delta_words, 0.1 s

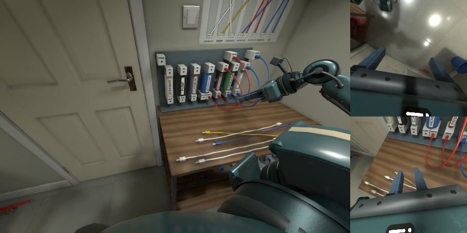R 293 242 438, -51 67 54, 73 0 69, 27. L -466 251 -72, 0 100 0, -83 1 -55, 110. Base. Head -34 38. Camera 460, 0 61 79, 100 0 0

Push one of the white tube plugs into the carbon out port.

R left 23 down 30 near 35 tipnear 1 ccw 10 L right 0 B500500500
